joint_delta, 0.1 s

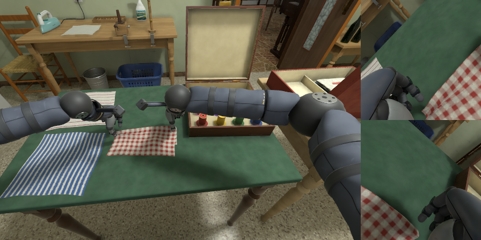R joints 86 12 -95 88 -128 72 -106, 582 52 847, -4 -1 -100, 99 16 -4, 21, tips 15 21 124, 15 72 125, 7 43 74, -10 41 66, -21 39 59. L joints 79 62 -88 112 55 -62 54, 548 261 845, -4 0 -100, -100 7 4, 21, tips 15 -22 124, 15 -72 125, 6 -43 74, -10 -41 66, -21 -39 60. Torso joints 607. Base. Head 2 45. Camera 132 3 1321, 71 2 -71, 3 -100 0

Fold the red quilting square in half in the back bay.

R510510502528484507520501t500500500i500500500m500500500r500500500l500500500 L524512485524486502519501t500501500i500500500m500500500l500500500 B500500500
